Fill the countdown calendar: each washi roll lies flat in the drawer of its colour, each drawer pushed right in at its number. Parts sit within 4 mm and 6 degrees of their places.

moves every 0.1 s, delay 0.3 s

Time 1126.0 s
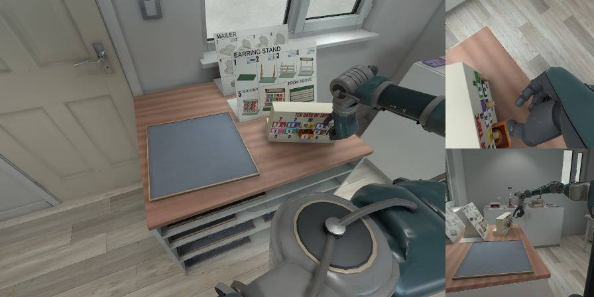C548 R594614376487580558569549447012t515527624i516566625m506544575r490540566l479539560e606546285 E450548

R492506504500487486500e495500513
R492506505501488486500
R492505506503488486500
R492505506504488486500
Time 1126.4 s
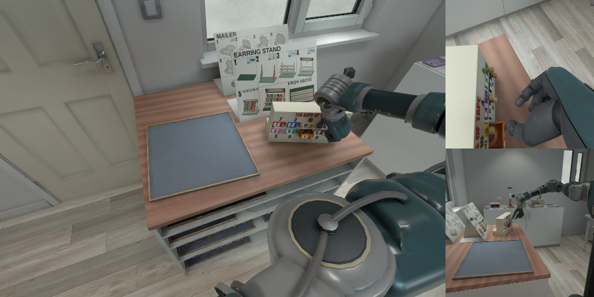C548 R592617377492584554586533461012t515527624i516566625m506544575r490540567l479539560e605543289 E450548

R492505507504488487500
R492505507505488487500
R492505507506488488500
R494504505506490490500
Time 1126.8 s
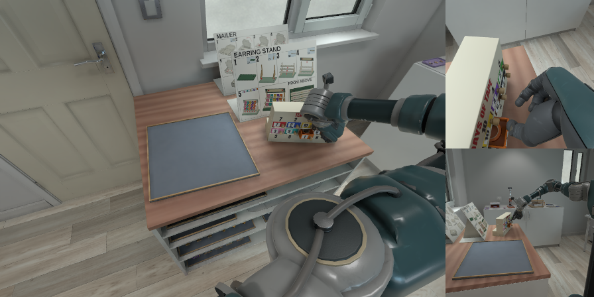C548 R589620380499583556596516478013t515527624i516566625m506544575r490540567l479539560e603542294 E450548

R495502503505493493500
R498501501
hold
hold
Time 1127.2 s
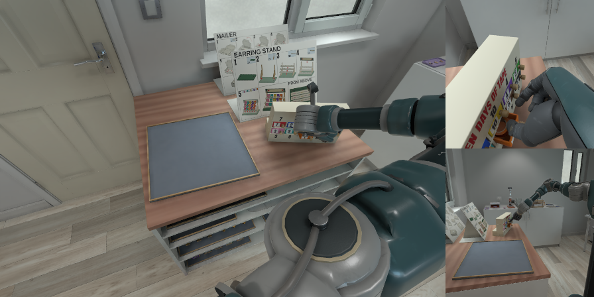C548 R586622383503578563600501494013t515527624i516566625m506544575r490540567l479539560e601541298 E450548

R499499499
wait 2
R499500501
R499500502
R499501504
R499502506
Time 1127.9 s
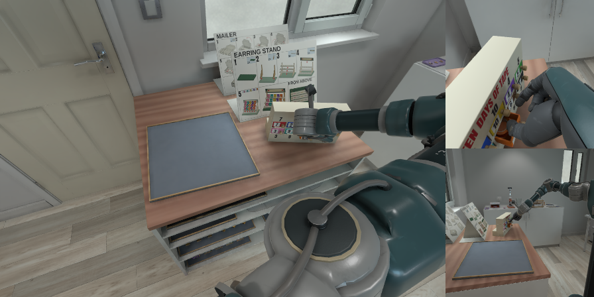C548 R586622384503577564600500496013t515527624i516566625m506544575r490540567l479539560e600541299 E450548

R499503507
R500502506t500502500i500499500
R500501504t500504500i500497500
R499500502i500497500
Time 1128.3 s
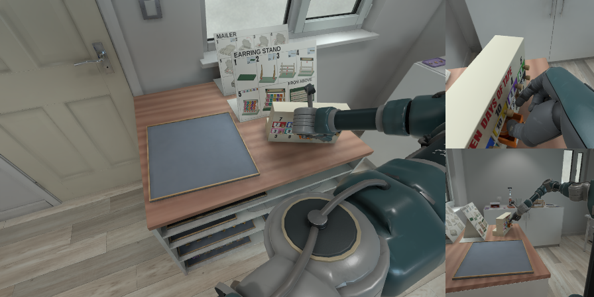C548 R586623386503577564600500496013t515527624i516566625m506544575r490540567l479539560e600542300 E450548

R499500501t500504500i500497500
Rt500503500i500496500
Rt500503500
Rt500503500i500496500
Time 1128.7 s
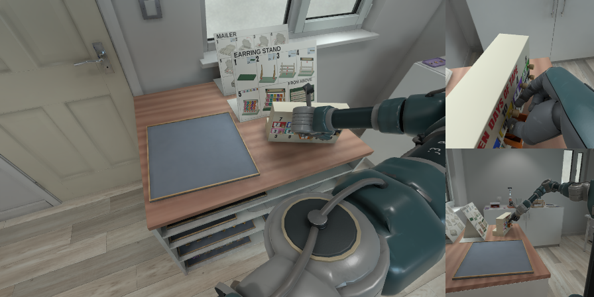C548 R586623388503577564600500496008t515530624i516563625m506544575r490540567l479539560e599542302 E450548

Rt499503500i500496500
Rt499503500i500496500
Rt500503499i501496499r500500499l500500499
Rt502513495i503486494m500500497r500500497l500500498
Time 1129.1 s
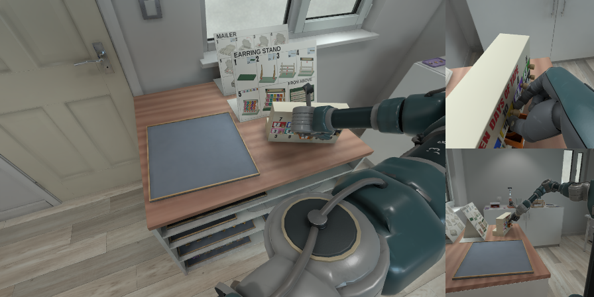C548 R586623388503577564600500496003t515534624i516560625m506544575r490540567l479539560e599542302 E450548

Rt503523490i504477489l501500497
Rt503526488i504475487m500500497r500500497
Rm500500497r500500497l501501497
Rt502525489i503475488m500500497r500500497
Rm500500497r500500497l500500498
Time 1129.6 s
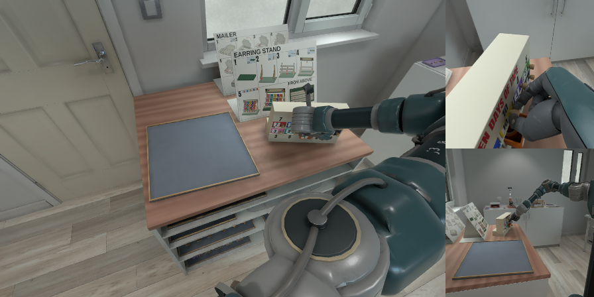C548 R586624388503577564600500496000t516537623i518557625m506544572r490540564l479539558e599542302 E450548

R499500498m500500497r500500497l500500498
R499501497
R499501496m500500497r500501497l500501498
R499500495
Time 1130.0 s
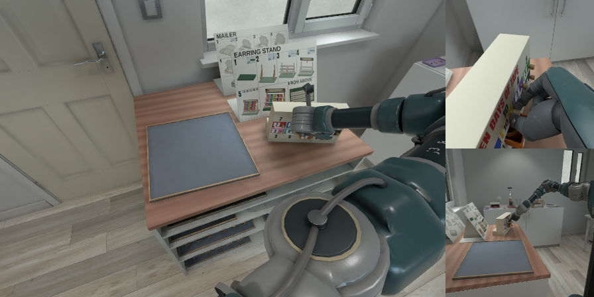C548 R586623388503577564600500496000t515537623i516557625m506544568r490540560l479540555e599542302 E450548

R499500495m500500497l500501498
R499500495
Rm500501498r499501499l500501499
hold
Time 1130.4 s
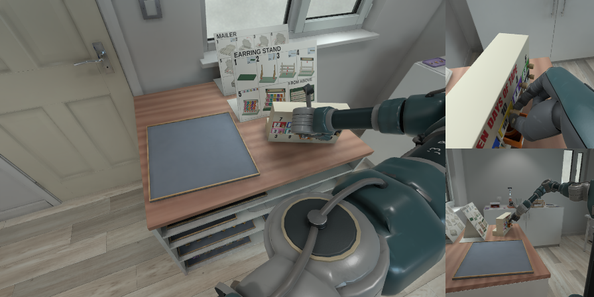C548 R586624387503577564600500496000t516537623i516556625m506544565r490541557l479541552e599542302 E450548

hold
Rr500502499
R499500496
R499500495
R500500493
R500500492e502501497
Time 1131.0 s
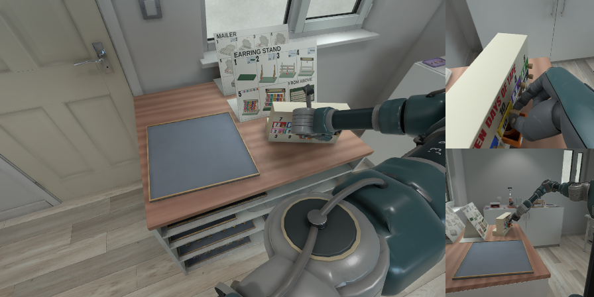C548 R586624387503577564600500496000t516537623i516556625m506545563r490543556l478542551e599542301 E450548

R500500492e502502497
R499500493e502501497
R499500493
R500499493
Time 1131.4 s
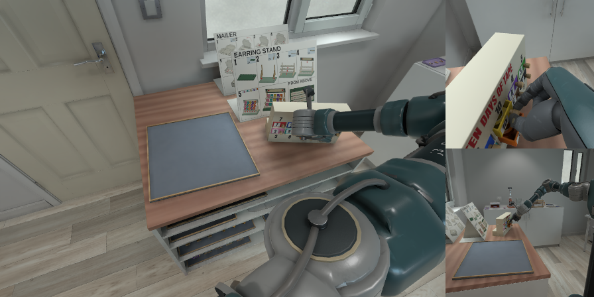C548 R586624385503577564600500496000t516537624i516556625m506545563r490543556l478542551e599542300 E450548

R500499492
R500499492
R499500493
R499500494
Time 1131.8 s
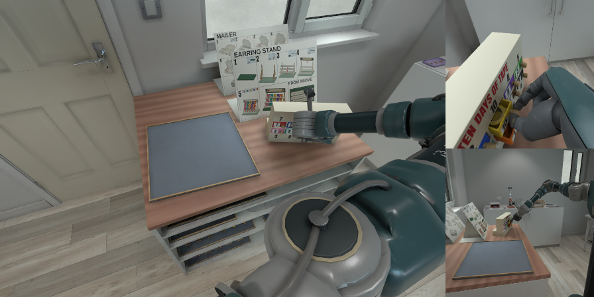C548 R586624383503577564600500496000t516537624i516556625m506545563r490543556l478542551e600542299 E450548

R500500494
hold
hold
hold
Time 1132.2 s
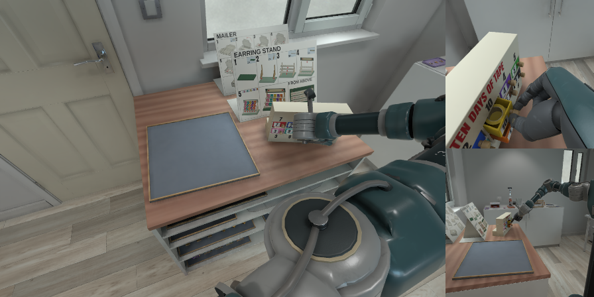C548 R586624381503577564600500496000t516537624i516556625m506545563r490543556l478542551e600541298 E450548

R500499497
R500499496
R500499495
R500500494
R500500493
R499499492
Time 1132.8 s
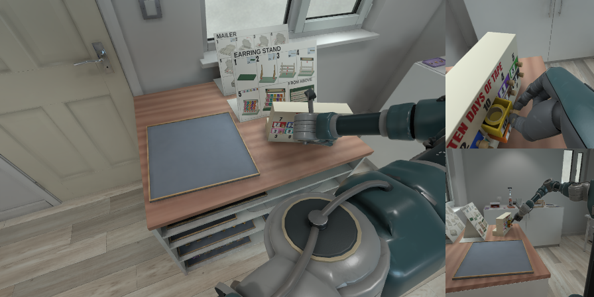C548 R586624381503577564600500496000t516537624i516556625m506545563r490543556l478542551e601541298 E450548

R500499492
R500500493
R500500493
R499499493
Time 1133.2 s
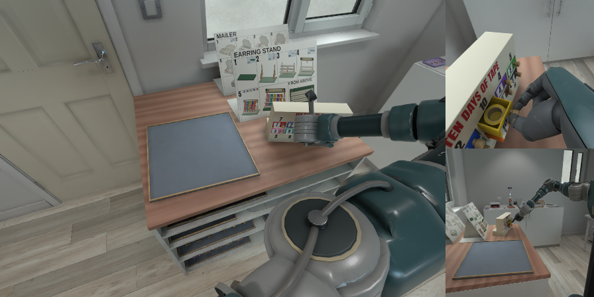C548 R586624379503577564600500496000t516537624i516556625m506545563r490543556l478542551e601541297 E450548

R500499493
R500499494
hold
hold
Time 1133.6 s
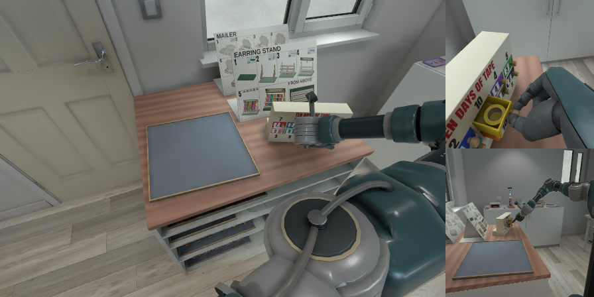C548 R586624377503577564600500496000t516537624i516556625m506545563r490543556l478542551e601540296 E450548

hold
Rt501513495i503487495
Rt501500500i500499500
Rt500499500i500501500
Rt500499500i499501500
Rt499499499i499502499
Rt499498500i499503500
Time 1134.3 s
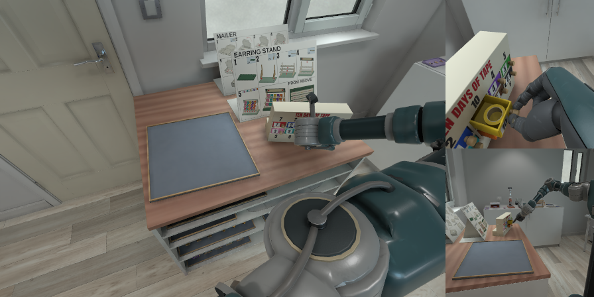C548 R586624376503577564600500496000t516536624i517557625m506545563r490543556l478542551e602540296 E450548

Rt499494500i499507500m500498503r500498504l501498502
Rm500498505l501498503
Rm500499507r500498507l500498506
Ri500502500r500500504
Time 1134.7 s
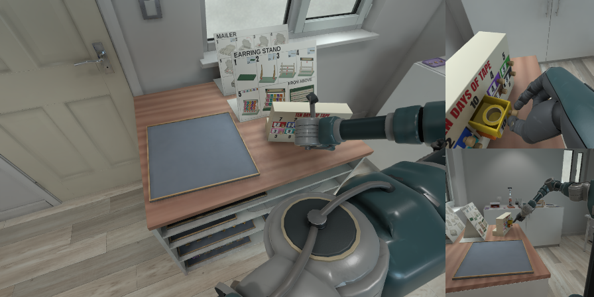C548 R586624376503577564600500496005t516532624i516560625m506545563r490543556l478542551e602540296 E450548

Rr500500504l501499503
Rm500500502l501500502
R499498499m500500502r500500502
R499495498m500500502l500500502
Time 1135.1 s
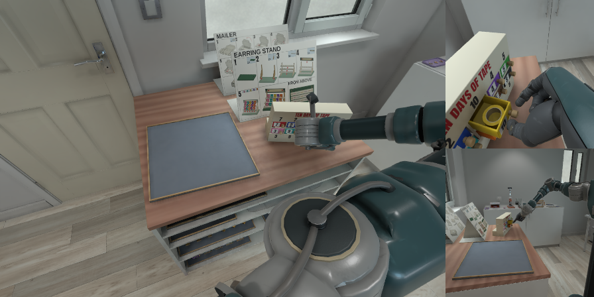C548 R586624376503577564600500496012t515528624i515566625m507543570r490541563l478539557e602540296 E450548

R499490497m500500502r500499501
R499486496m500500502r500499501
R500485497498500502500m500501502
R502487500494502504500e503499492
R503491504491503507500t500493500i500507500e502501495
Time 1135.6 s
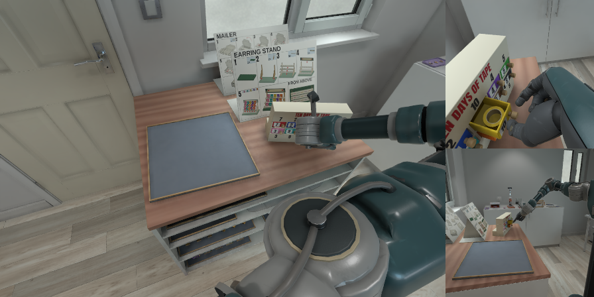C548 R586622376503577564600500496012t515528624i515566625m507543573r490541565l479539559e602539294 E450548

R505495507488504509500t500487500i500513500e500502500
R505496508487504510500t500486500i500514500
R504497508488504510500
R503497507490504508500
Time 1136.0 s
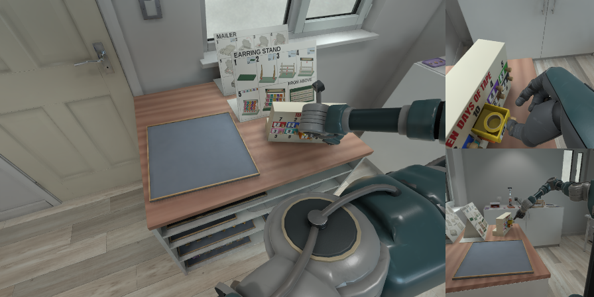C548 R587617376500581558600505493015t515526624i515568625m507544574r490540566l479539560e603538291 E450548

R502498504493503506500
R500499502496501503500
hold
R499499499500500500500
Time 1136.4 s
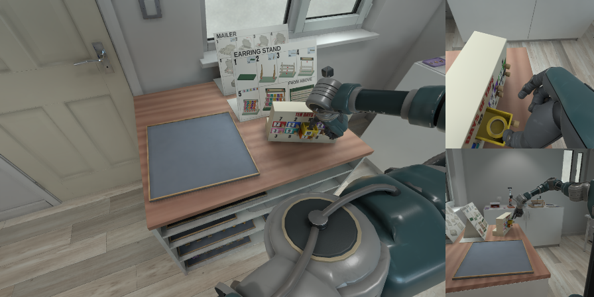C548 R589616378491590543598517485035t515513624i515581625m507544575r490540566l479539560e603538292 E450548

hold
hold
R501505504
R503510507
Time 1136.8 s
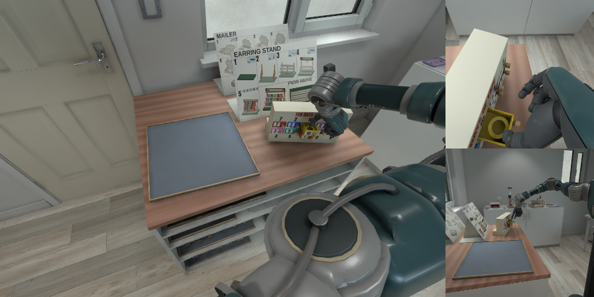C548 R589615379489591540597519484036t515512624i515582625m507544575r490540566l479539560e602538293 E450548

R504513507
R503512505
R503511503
R503510503
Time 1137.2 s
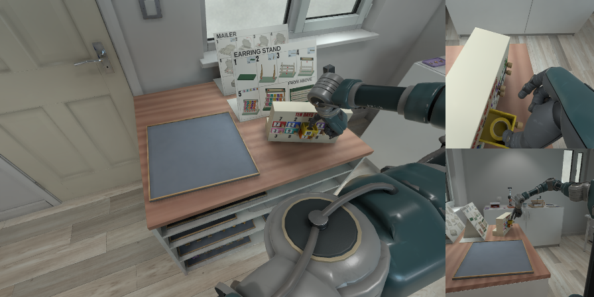C548 R590618381489591540597519483036t515512624i515582625m507544575r490540566l479539560e602539295 E450548

R503507504
R501504505
R500501504
R500500504
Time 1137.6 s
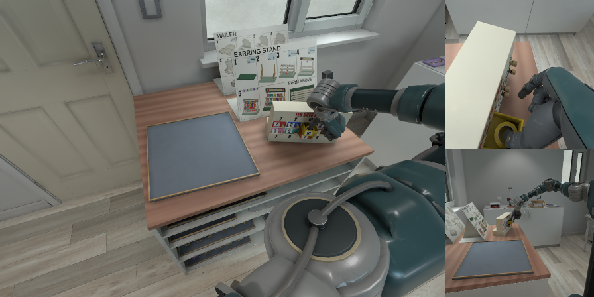C548 R591623382489591540597519483036t515512624i515582625m507544575r490540566l479539560e601540297 E450548

R500499504
R499499504e499506504
hold
R498497500
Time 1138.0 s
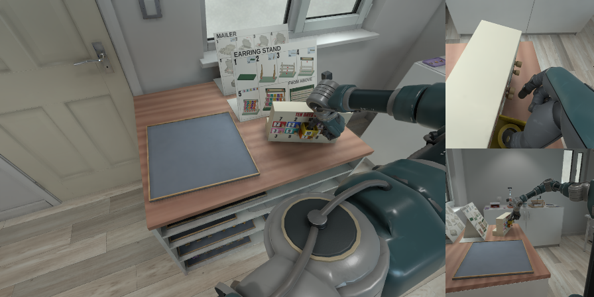C548 R592624385489591540597519483036t515512624i515582625m507544575r490540566l479539560e600540299 E450548

R496491496
R494484492500501500500
R493481491499504501500
R492481491499508502500
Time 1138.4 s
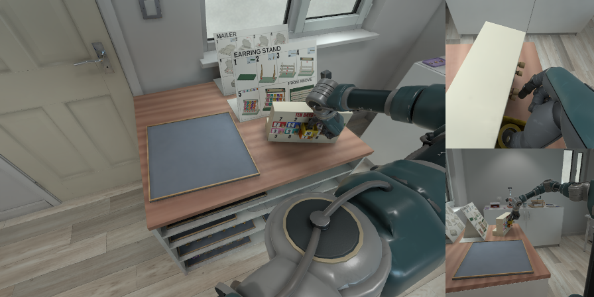C548 R592624386489591540597519484036t515512624i515582625m507544575r490540566l479539560e600542299 E450548

R491483493498512504500
R492484494498514504500
R494488496499511503500
R496492497499507502500
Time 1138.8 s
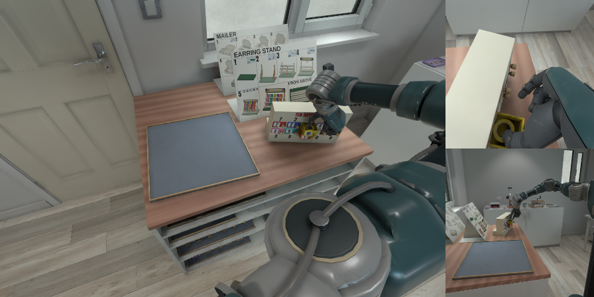C548 R589617383490591540595520478036t515512624i515582625m507544575r490540566l479539560e601540297 E450548

R498496498
hold
hold
R499498499500503501500t500498500i500502500
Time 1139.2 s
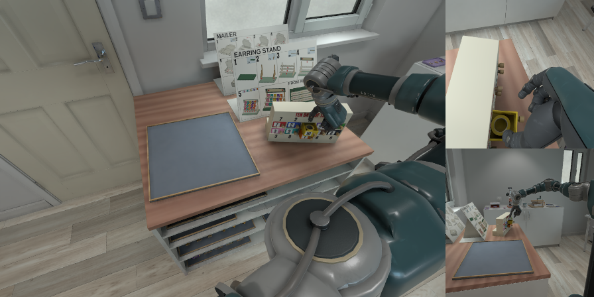C548 R587612381493592540590524463036t515512624i515582625m507544575r490540566l479539560e600540298 E450548

R498496499499506502500t500492500i500507500e499506504
R498493500499510504500
R498491501498514505500
R497490501498517506500
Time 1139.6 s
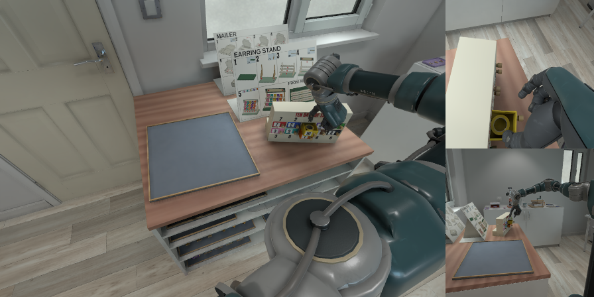C548 R587611381493592539588525459037t515511624i515583625m507544575r490540566l479539560e600541299 E450548

R497489501498517506500
R497489501499517506500
R497489501499517506500
R496491501500517507500
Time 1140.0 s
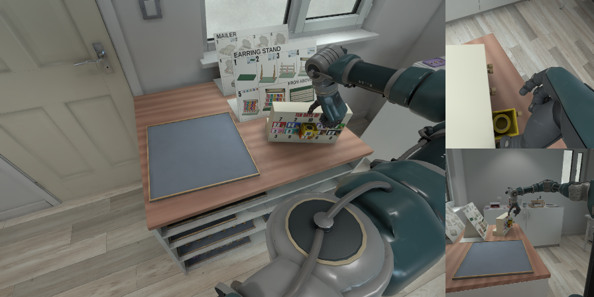C548 R586608381494592538576530441047t515504624i515588625m507544575r490540566l479539560e599543301 E450548

R496492502500517507500
R496496503501517506500e495509510
R495499503501517506500
R494503503502517506500
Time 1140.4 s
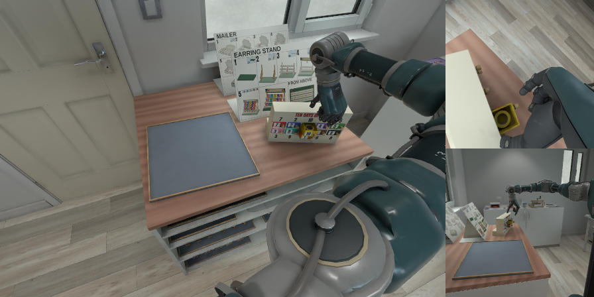C548 R585604382495592539556535425047t515504624i515588625m507544575r490540566l479539560e597544304 E450548

R496506501502518506500
R496508501502518506500
R497509501502517506500
R497509500503516506500
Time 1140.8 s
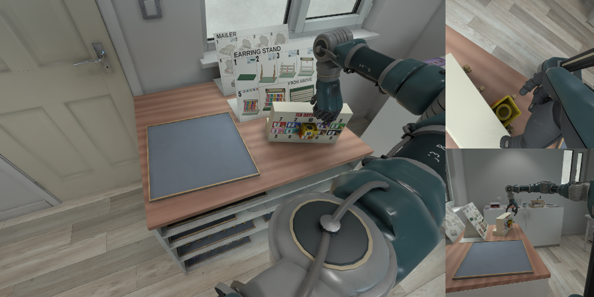C548 R584604384497591542532540414047t515504624i515588625m507544575r490540566l479539560e596547307 E450548

R498509499503515505500
R498506499503512504500
R498504499502508503500
hold
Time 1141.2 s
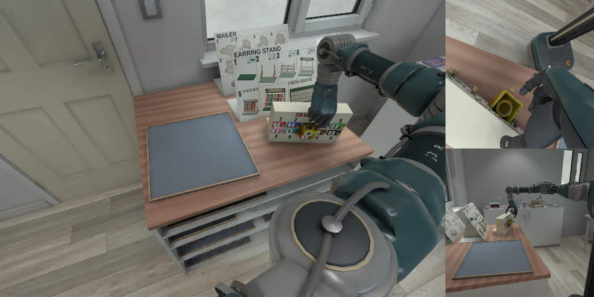C548 R583608385500589545506545411047t515504624i515588625m507544575r490540566l479539560e596548307 E450548

hold
hold
R500503500501500499500
R500507500503500499500
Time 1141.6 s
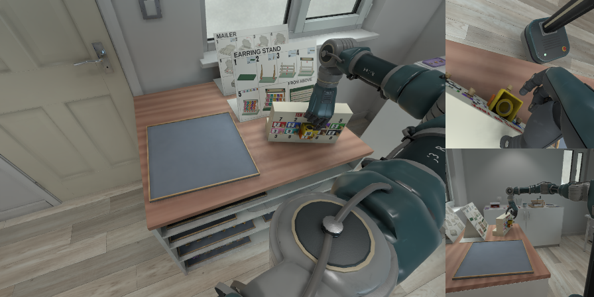C548 R582609385502588547496547412047t515504624i515588625m507544575r490540566l479539560e597548306 E450548

R500511498506500500500
R500512497509500500500
R499513496510500500500e508503487
R499515497509500499500t500503501e507506488
R500515498508500499500t500506501e506505489
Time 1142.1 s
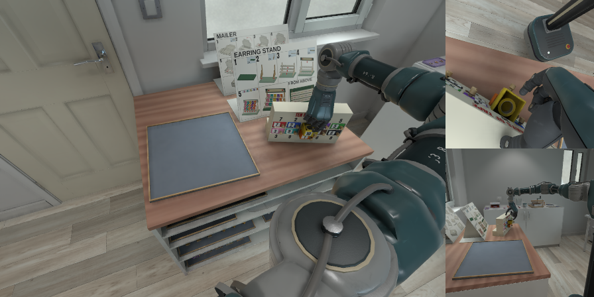C548 R583612385502586551496551414048t515503624i515588625m507544575r490540566l479539560e598548304 E450548

R500514499506500499500t500509501e504502492
R500509501504500500500t501513501e502501496
R499504502503500500500t501516501e501500498
R499501503502499500500t502518501
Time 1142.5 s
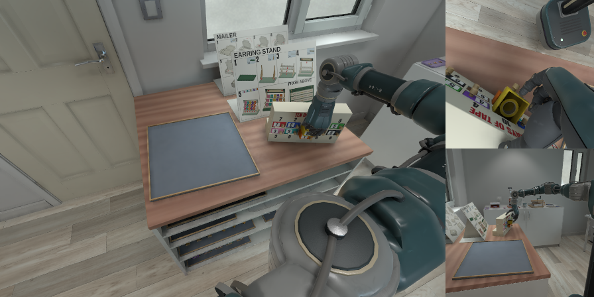C548 R583615386503577564496564423056t515495624i515588625m507544575r490540566l479539560e602549299 E450548

R499500503501499499500t502519501
R499500502501500499500t502519501
R499500502501500499500t502518500i500496501
Rt501518500i500494501
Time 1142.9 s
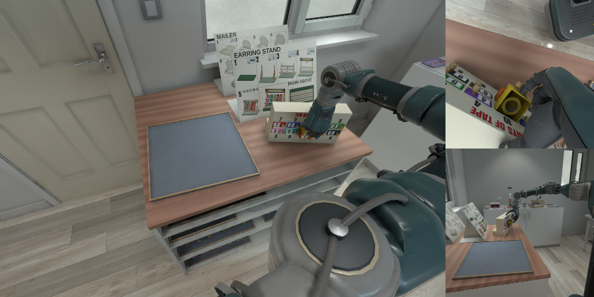C548 R583616386503571570497571429055t514498624i515591625m507544575r490540566l479539560e603549295 E450548

R499502501500500500500t501518500i500492502
Ri500490502
Rt501518500i500489502
Ri501488501
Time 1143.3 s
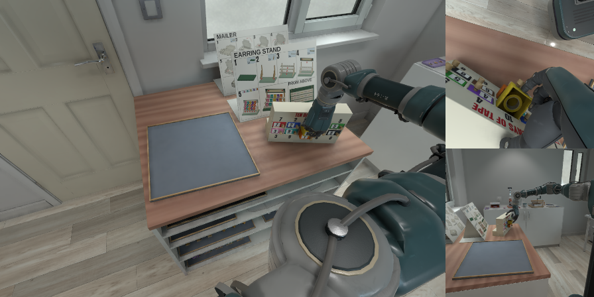C548 R583615387503569572497572431052t515502624i515595624m507544575r490540566l479539560e603548294 E450548

R500503501502500500500i501488501
R500504502503500499500t502519500i501488500
R500504502504500499500i501489500
R499504502503500500500i501489500
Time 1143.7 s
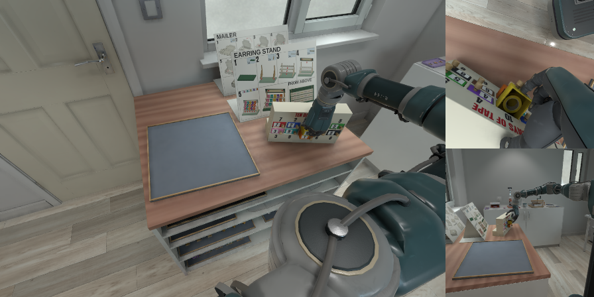C548 R583615387503569572497572431051t515503624i514593626m507544575r490540566l479539560e603548294 E450548

R499504502502500500500i501491500
Rt502519499
hold
Ri501493500
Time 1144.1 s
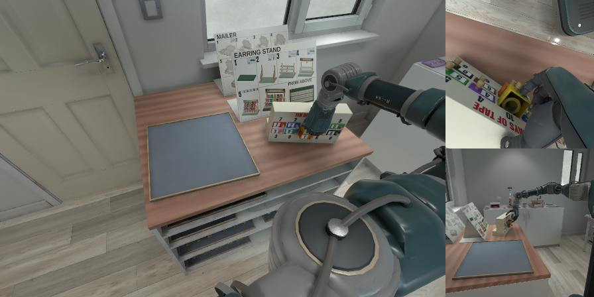C548 R583615387503566575497575434047t514504624i515588625m507544575r490540566l479539560e604548293 E450548

Rt503519500
R500504501501500500500i501494501
R500504501502500500500i500494501
R500504501502500499500
R500504502502500499500
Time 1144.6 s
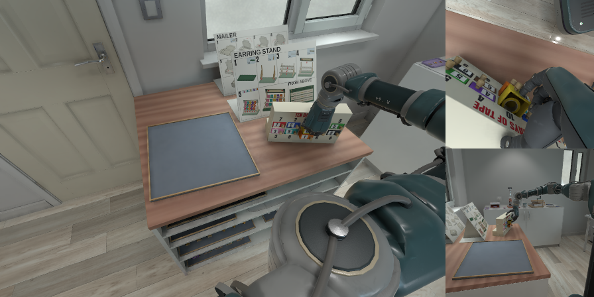C548 R583615388503565576498576435046t515504624i515587625m507544575r490540566l479539560e604548293 E450548

hold
R499504501
R499504501500500500500
hold
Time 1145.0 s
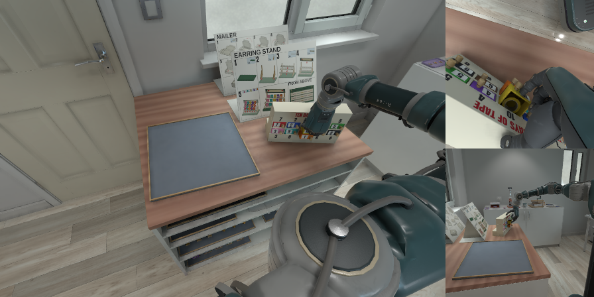C548 R583615388503562578498578438046t515505624i515589626m507544575r490540566l479539560e605548292 E450548

Rt503518499i501494500
hold
R500504501501500500500t503517499
R500504501502500500500
